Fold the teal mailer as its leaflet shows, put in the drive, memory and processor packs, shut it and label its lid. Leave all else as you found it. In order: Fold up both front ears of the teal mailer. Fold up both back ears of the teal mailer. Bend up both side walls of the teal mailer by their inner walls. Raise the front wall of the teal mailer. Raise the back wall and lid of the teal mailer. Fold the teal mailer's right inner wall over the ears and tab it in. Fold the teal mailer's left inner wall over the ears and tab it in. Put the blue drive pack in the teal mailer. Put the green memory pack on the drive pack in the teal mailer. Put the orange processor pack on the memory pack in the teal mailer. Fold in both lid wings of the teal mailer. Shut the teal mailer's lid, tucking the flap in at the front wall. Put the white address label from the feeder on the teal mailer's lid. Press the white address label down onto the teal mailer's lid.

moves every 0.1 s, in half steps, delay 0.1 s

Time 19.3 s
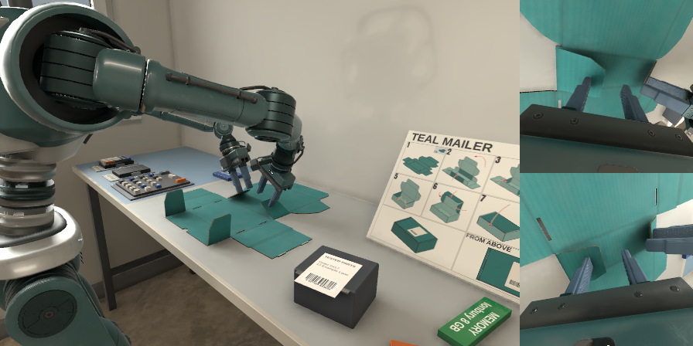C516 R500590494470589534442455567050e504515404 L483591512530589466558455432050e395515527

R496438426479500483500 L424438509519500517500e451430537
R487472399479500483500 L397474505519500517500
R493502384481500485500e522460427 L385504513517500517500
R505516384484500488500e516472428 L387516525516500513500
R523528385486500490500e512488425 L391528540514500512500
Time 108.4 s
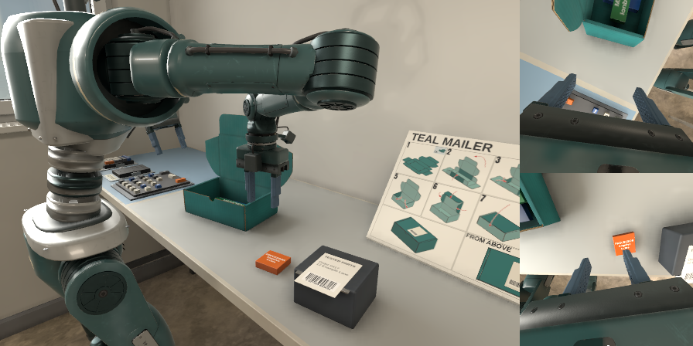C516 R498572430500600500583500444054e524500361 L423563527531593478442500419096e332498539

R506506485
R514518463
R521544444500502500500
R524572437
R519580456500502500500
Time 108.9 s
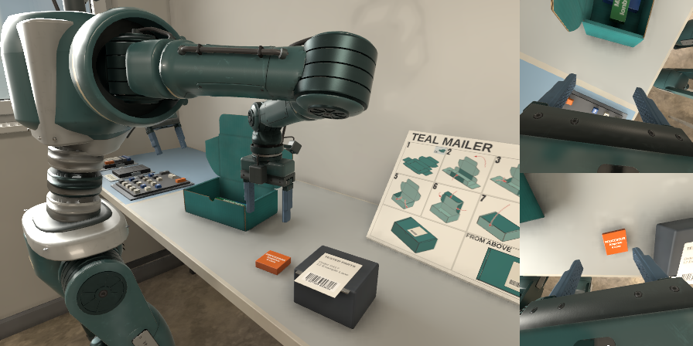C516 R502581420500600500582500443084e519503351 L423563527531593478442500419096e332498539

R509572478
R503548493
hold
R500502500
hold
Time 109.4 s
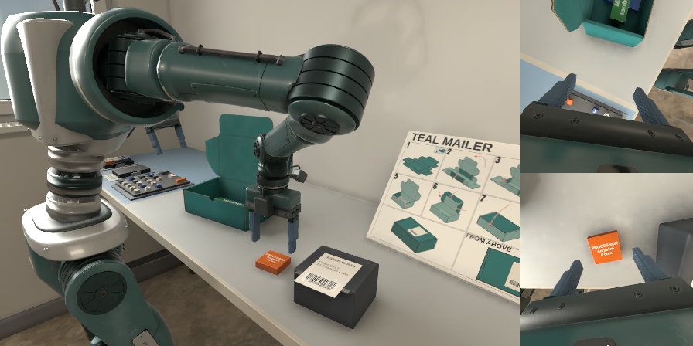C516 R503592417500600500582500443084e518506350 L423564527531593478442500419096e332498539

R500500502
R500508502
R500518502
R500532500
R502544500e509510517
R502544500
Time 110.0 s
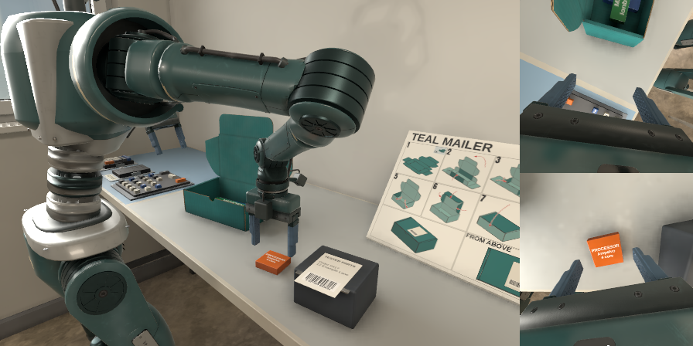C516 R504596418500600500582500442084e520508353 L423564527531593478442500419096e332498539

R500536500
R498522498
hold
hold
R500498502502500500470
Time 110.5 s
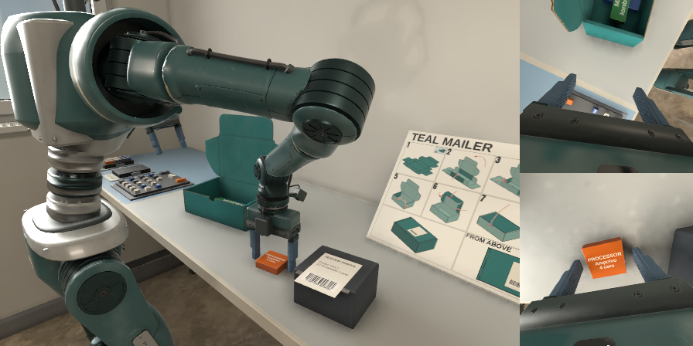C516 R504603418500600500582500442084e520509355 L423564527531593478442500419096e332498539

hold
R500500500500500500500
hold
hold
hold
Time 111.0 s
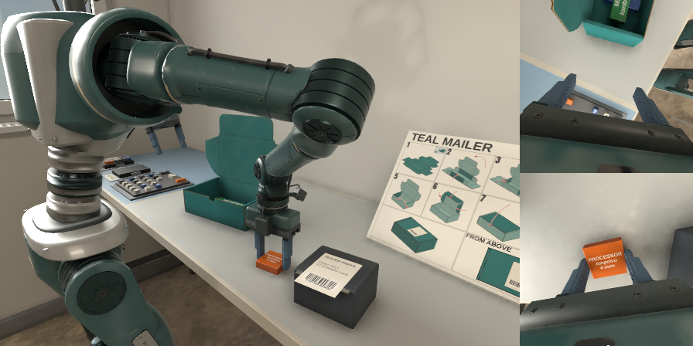C516 R504603418500600500582500442057e520509355 L423564527531593478442500419096e332498539

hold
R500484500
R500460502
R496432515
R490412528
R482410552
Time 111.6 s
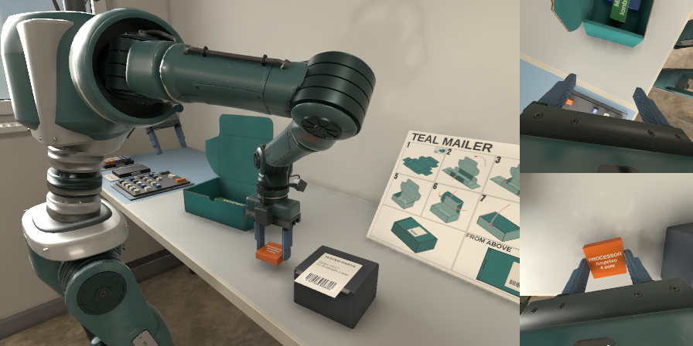C516 R503593420500600500582500442057e520506353 L423563527531593478442500419096e332498539

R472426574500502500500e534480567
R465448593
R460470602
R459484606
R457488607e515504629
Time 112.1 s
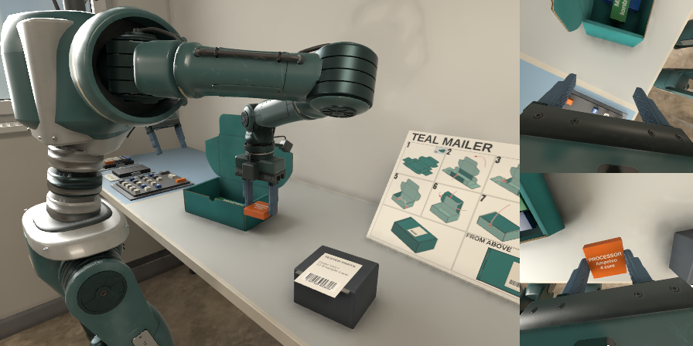C516 R494578441500600500581500442054e528504379 L423564527531593478442500419096e332498539

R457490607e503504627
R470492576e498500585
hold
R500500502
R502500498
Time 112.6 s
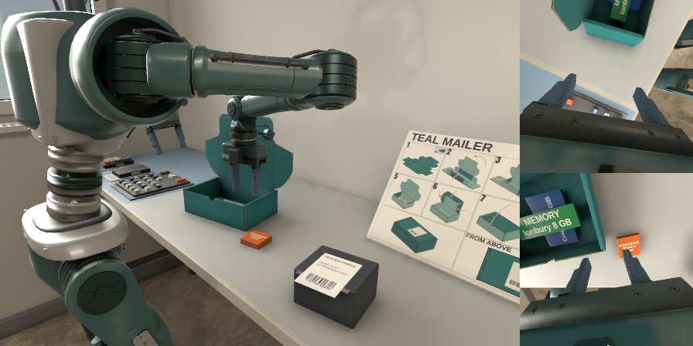C516 R487576459500600499581499442054e528504398 L423564527530593478442500419096e332498539

hold
R500500498500500500530
R497498480
R497498458
R510504436
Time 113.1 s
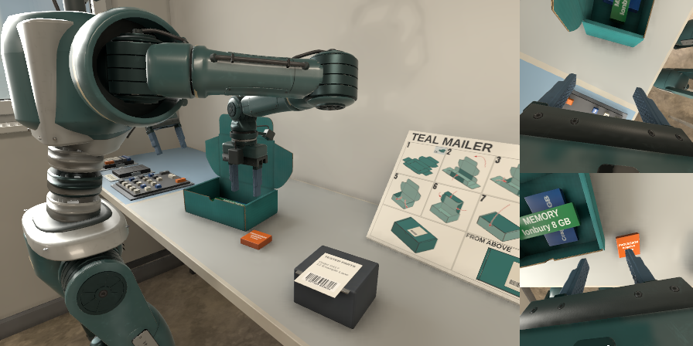C516 R487575456500600500581500442071e528504394 L423564527531593478442500419096e332498539

R524514427
R532544448
R531572481
R520576497
R508558501e499518508
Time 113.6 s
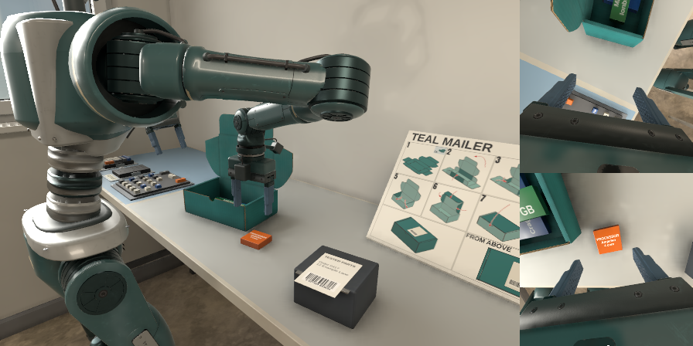C516 R493586444500600500581500442084e528509381 L423564527531593478442500419096e332498539

R502530500500502500500e499508508
hold
hold
hold
R500510500500498500500
R500522500
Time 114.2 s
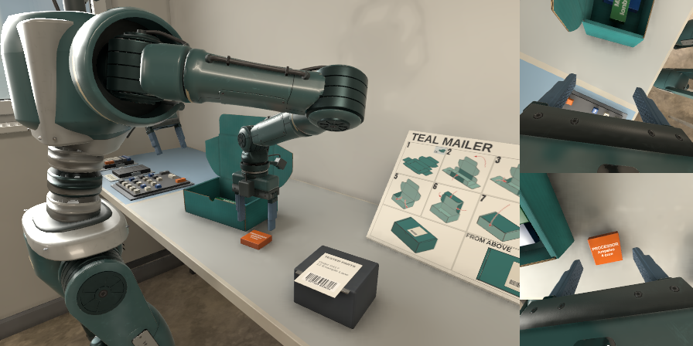C516 R494592445500600500581500441084e528510382 L423564527531593478442500419096e332498539

R500538500500498500500
R500546500
R500542500
R500530500
R500516500
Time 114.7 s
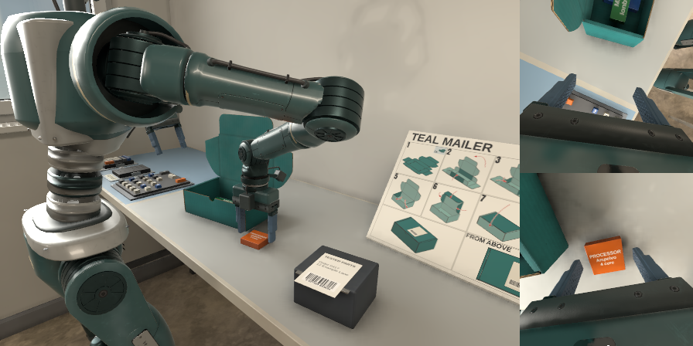C516 R494601445500600500582500442084e527516384 L423564527531593478442500419096e332498539

hold
hold
hold
R500500500500500500470
hold
hold
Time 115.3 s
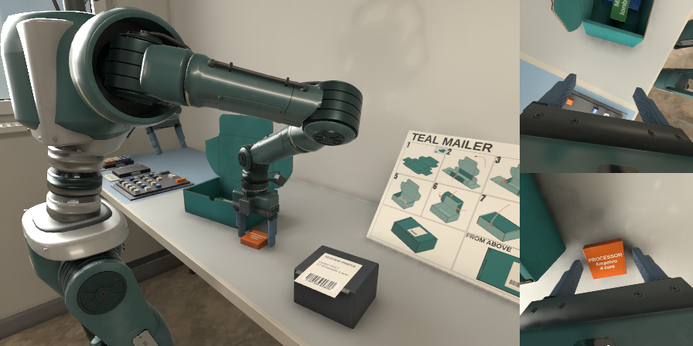C516 R494603445500600500582500442079e526516384 L423564527531593478442500419096e332498539

hold
hold
hold
R500488500
R500466500
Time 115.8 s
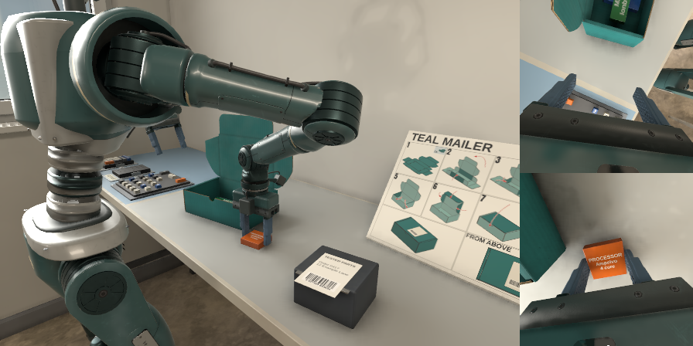C516 R494602445500600500582500442057e527516384 L423564527531593478442500419096e332498539

R494436501
R482408503e508456497
R460402503e510452509
R436412505
R417436516
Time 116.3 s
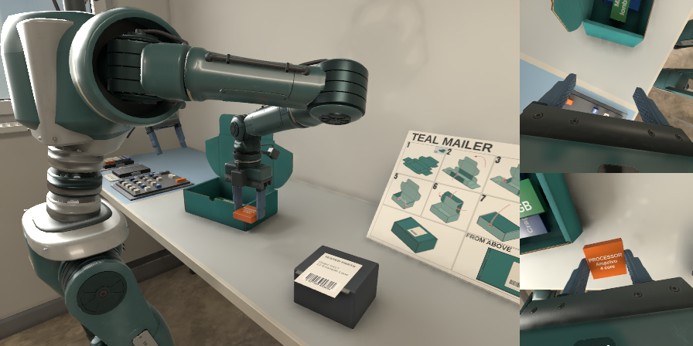C516 R488583445500600500582500442057e528508384 L423564527531593478442500419096e332498539

R411458537500500502500
R428474565
R459484592
R488490609500502500500
R507494614e475494583
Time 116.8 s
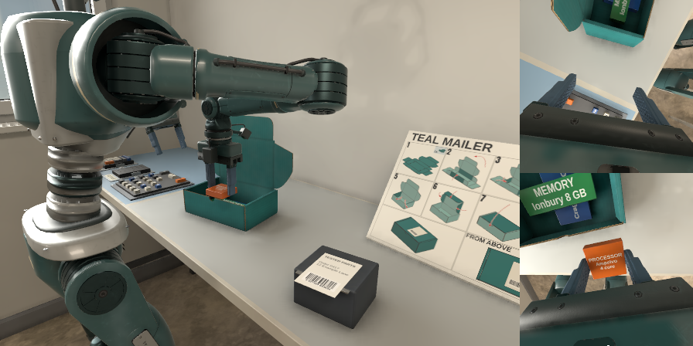C516 R471574463500600499581500442057e525508411 L423564527530593478442500419096e332498539

R515500613e474494573
R519506612
R516516597
R513528563
R508528533
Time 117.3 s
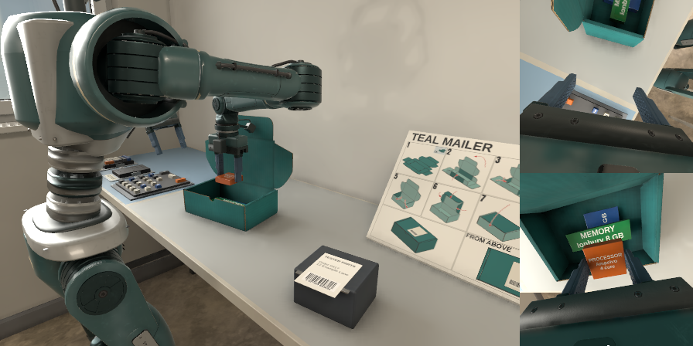C516 R474576487500600499581500441057e518508426 L423564527530593478442500419096e332498539

R504516512
hold
hold
R502516500
R502534500
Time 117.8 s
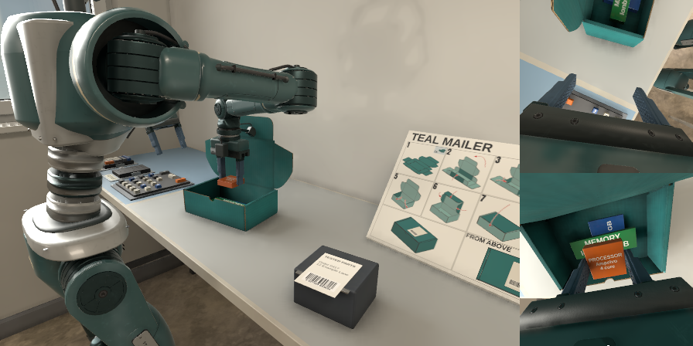C516 R474579490500600500581500442057e516510429 L423564527531593478442500419096e332498539

R500554498
R500564498
R500558498
R500540500e494512503
R500524500e496506503
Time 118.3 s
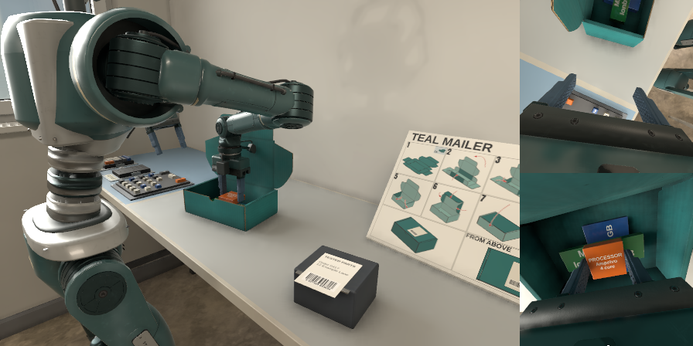C516 R475593490500600500581500442057e515517429 L423564527531593478442500419096e332499539

R500514500
hold
hold
R500504500500500500519
hold
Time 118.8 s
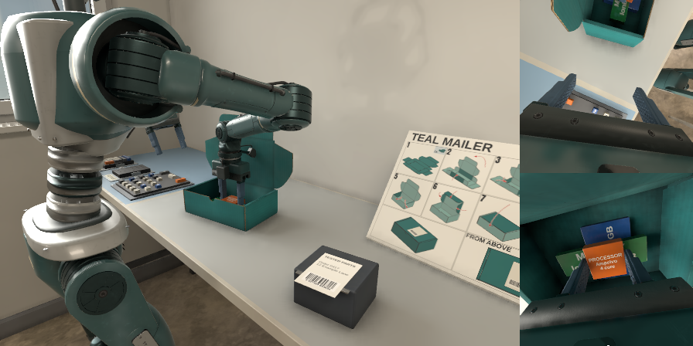C516 R475595490500600500581500442059e514518429 L423564527531593478442500419096e332498539

hold
hold
R500494498
R502474498
R505446495
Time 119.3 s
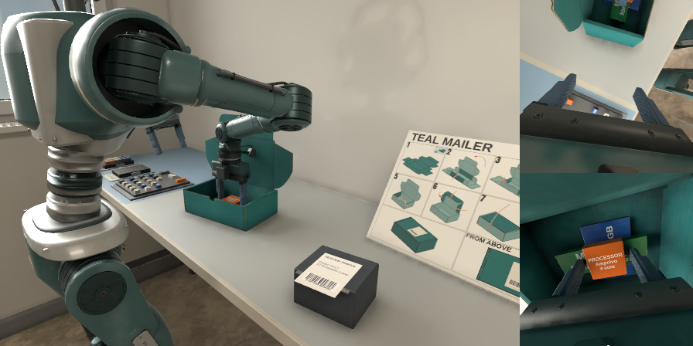C516 R475593490500600500581500442076e514518429 L423564527531593478442500419096e332498539

R517418483504496501500
R529402467508492501500
R542406450514486500500e547440419
R551418439516484501500
R559432429518482501500
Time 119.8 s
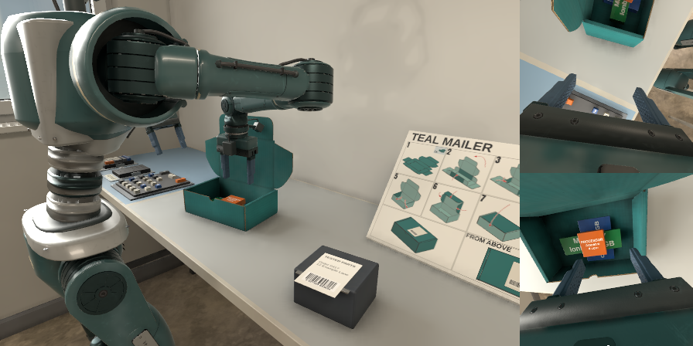C516 R482573482500600508585505448076e522507418 L423563527531593478442500419096e332498539

R562444425518482501500
R556460432516484501500
R544474446512486500500
R524488472
R509496490502498500500
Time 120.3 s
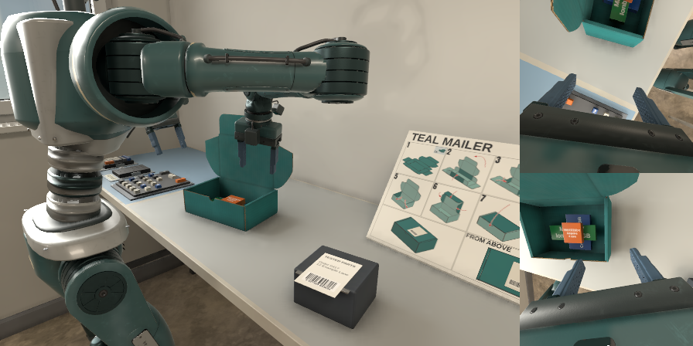C516 R496561465496597522592512462076e529501386 L423563527531593478442500419096e332498539

hold
hold
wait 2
R500502502
hold
hold
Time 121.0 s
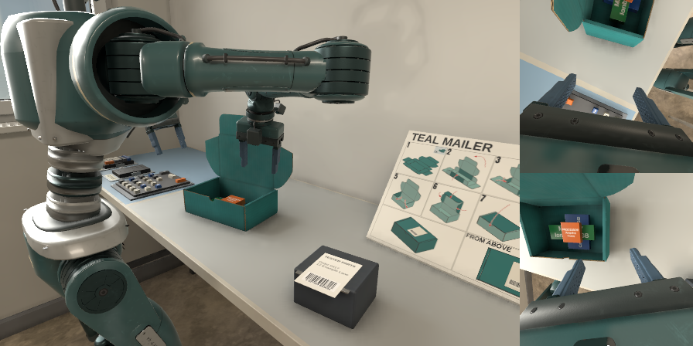C516 R496561465496597523592512462076e529501384 L423564527531593478442500419096e332498539

hold
B498498504
B493491516
B486482532
B480475546
B477471553
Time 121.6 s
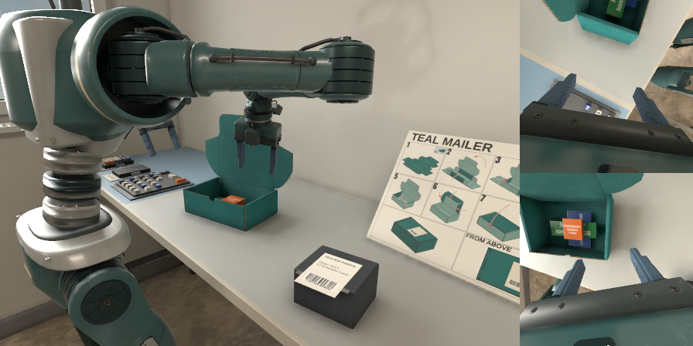C516 R493561464494597522595512470076e532501386 L415564520532593480449500414096e323498524

B477470554
B479473547
B484480536
B492490519
hold
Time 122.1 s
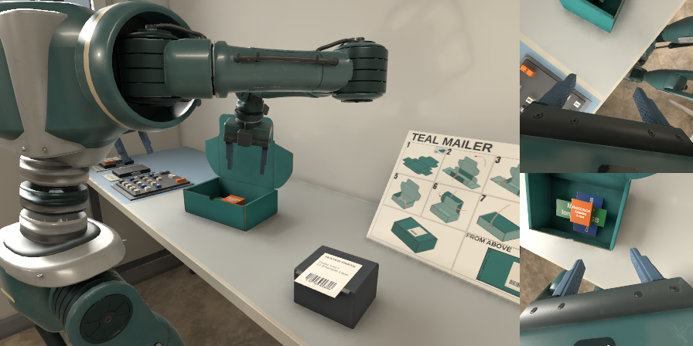C516 R487561461491597521598512484076e537501390 L401563505535593486462500407096e310498496

hold
hold
hold
hold
hold
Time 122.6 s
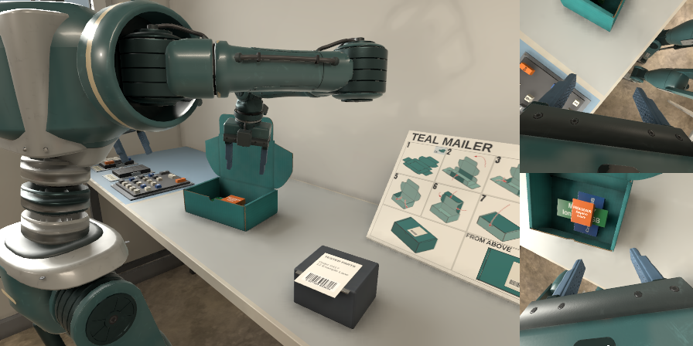C516 R487561462491597521598512484076e537501390 L401563506535593486462500408096e310498496

R518496499508484501460 L519488517497504494460
R538490496517466503500 L540472536494510489460
R558484494525448504500 L562460553489516484460
R568478495531438505500 L573454561488518480460
R574474496533434505500 L578452566488518480462
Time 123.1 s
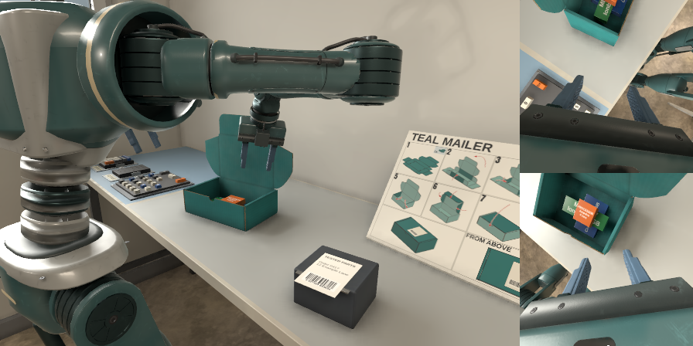C516 R497558461479592532597515520046e538502374 L413556516543587476453498412065e319495505

R574470494533434505500 L578456566489516482500
R578464495531434505500 L580462566489514482500e585484549
R585458498531434505500 L582470565489514484500
R584458518529442505500 L585494557494510489500
R578468544525452504500 L587524546497504494500
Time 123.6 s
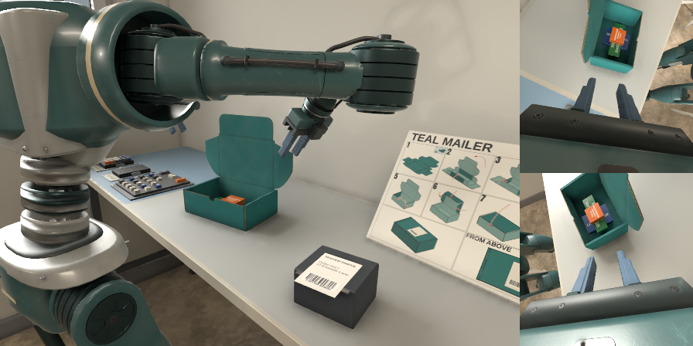C516 R519548462453580538569507572036e537503366 L434548532550577461441498419036e342492517

R553496572516468501500 L571540525
R527526589e502514599 L547542504e542512511
R500540575 L523528494e519502503
R486540551
R486532525
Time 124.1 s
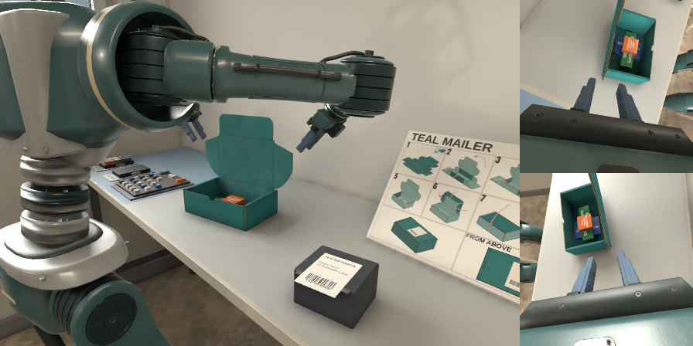C516 R524552480447576537558502581036e537507386 L446556535551577461441498419036e354495520

L498500500
R498502500
hold
R498500500500500500494 L500502500500500498494
R494508503 L506508497
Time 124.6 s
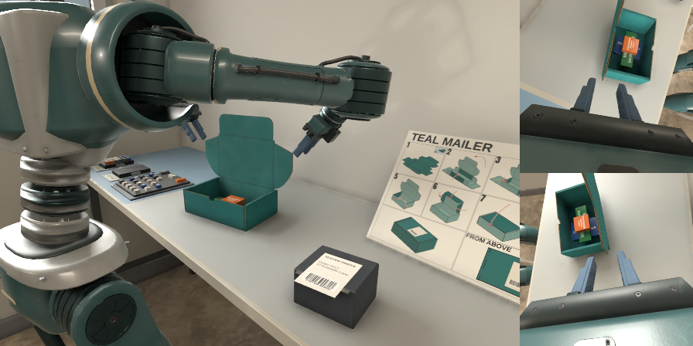C516 R524554481447577537559501581035e537508387 L445556535552576461441499419031e353495520

R487516506 L511516492
R477528510 L520528487
R470538515 L525538482502500500500
R472538517502500498500 L525538482
R480530513 L520530485
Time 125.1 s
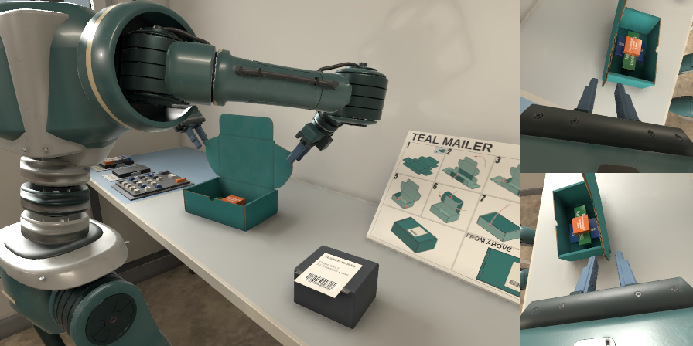C516 R518561484447577537559501581030e537510388 L450562532552576462441499419030e356498521

R489516506500500500500 L511516492
hold
R500500500
L500500500
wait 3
L502500502
hold
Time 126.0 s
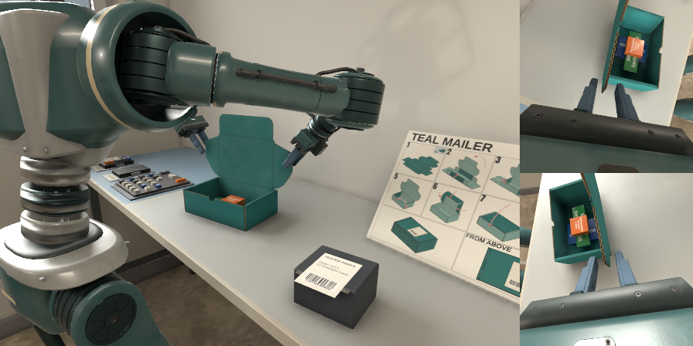C516 R516564485448577537559501581030e536512390 L452565530552576462441500419030e358500521

hold
hold
R500500500500500500470 L498500500500500500470
hold
L500500500
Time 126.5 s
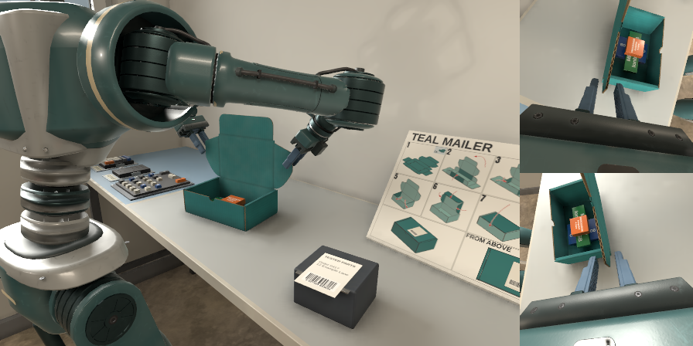C516 R516564485448577537559501581020e536512390 L452565531552576462441500419019e358500521

hold
hold
hold
hold
hold
R498502498500506500500 L500500498500494500500
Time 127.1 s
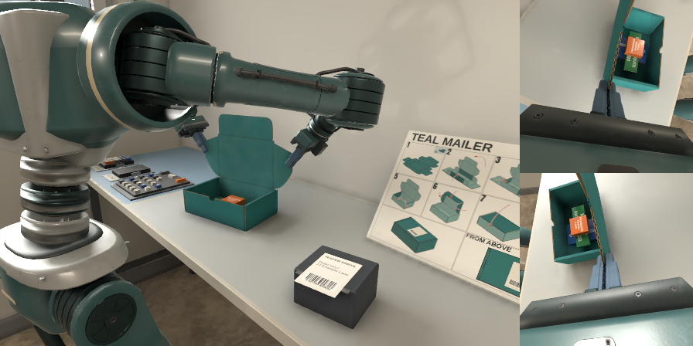C516 R517564485448577537559501581002e536512390 L452565531552576462441499419002e359500521

R493502495500520500500 L495502493500482500500
R488502490500534500500e507486456 L492502487500466500500e463478494
R484502487500546500500e508478448 L491502481500454500500
R482502487500552500500 L492502479500448500500
R480502489500552500500 L496502478500448500500
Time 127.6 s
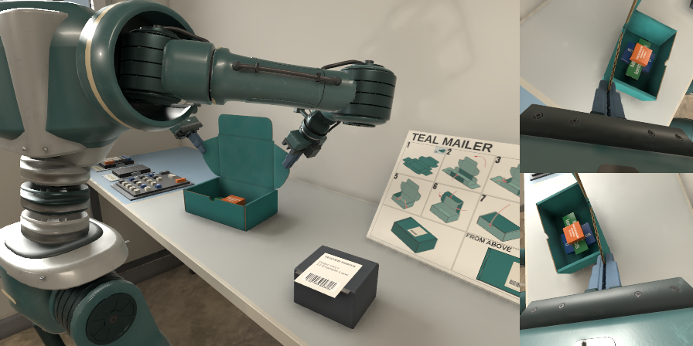C516 R514564482463577552581500558002e538508379 L450565527561577481470500405002e350494520

R480500491498548500500 L501500480500452500500
R483500495498538500500 L503500483498462500500e532422495
R488500498498526500500 L504500487498474500500e539426493
R490500500498520500500 L502500489500478502500e536450494
R490500500500520500500 L504502487498482502500e518482499
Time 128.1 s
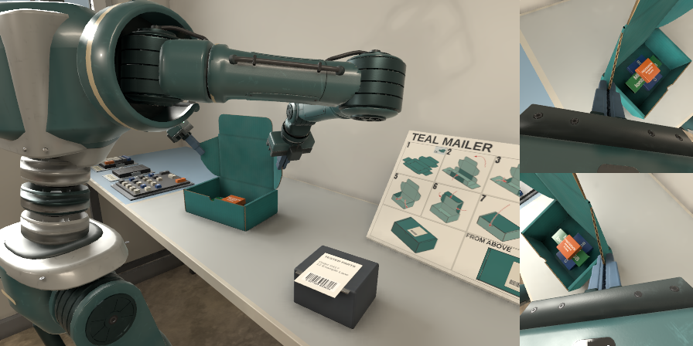C516 R510564480480577561595500531002e538506375 L449565523564577500500500400002e353480518

R490500500500520500500e498512500 L504502487498482502500e494510503
R486500500500528500500 L503504483498472502500e477548508
R480500501500540500500 L505504481500458502500e477568510
R474500504500552500500 L509502478500446500500e504564512
R475500506500556500500 L511502480500444500500
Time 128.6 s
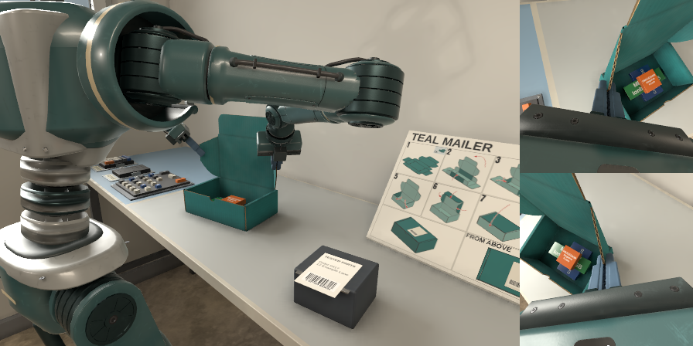C516 R507564479498577564600500502002e538509375 L450565519561577518528500404002e350486519

R475500508500556500500 L515502481498442500500
R477500510500556500500 L517502483500442498500
R478500512500556500500 L520502485500444498500e585520508
R478500514500556500500 L522502484500444500500
R482500513502548500500 L518504487500450498500
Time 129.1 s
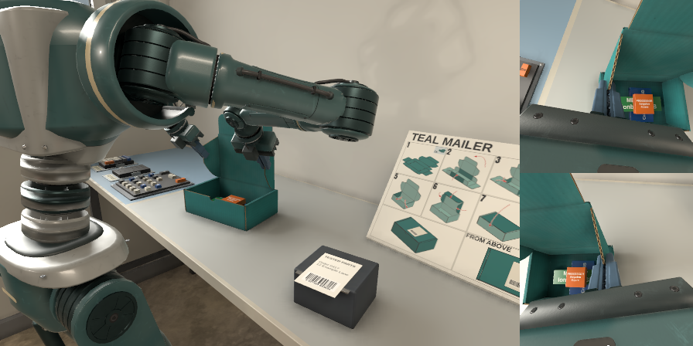C516 R500564481531577556588500452002e535517391 L453565514544576547572500431002e365495522

R485502509506536497500 L512506488503464495500
R488508500511522492500 L502510488511478490500
R486514490520510485500e491524510 L493518485520490485500e528530497
R487520482525502480500 L487522482525496482500e523538494
R485522480527500477500 L485526482529498479500e525546492
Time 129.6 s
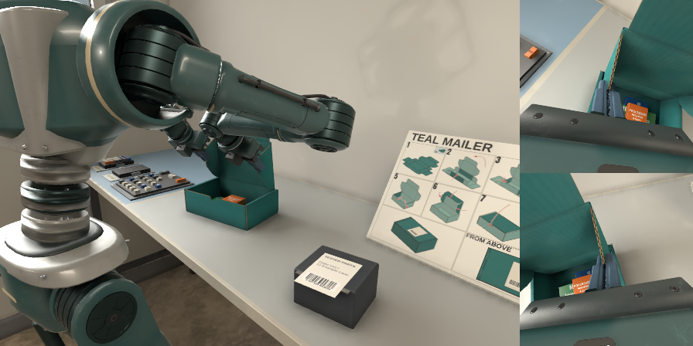C516 R496567480550564558574502433002e529526403 L454568509540564566586498450002e381504520

R487522482527496477500 L485526484529502481500
R491522481525492478500 L486526486530508483500
R493522481522488476500 L484526488530512485500
R495522483522486474500 L485526492530514487500e494550491
R495522485518486475500 L485524492529514489500e486556488
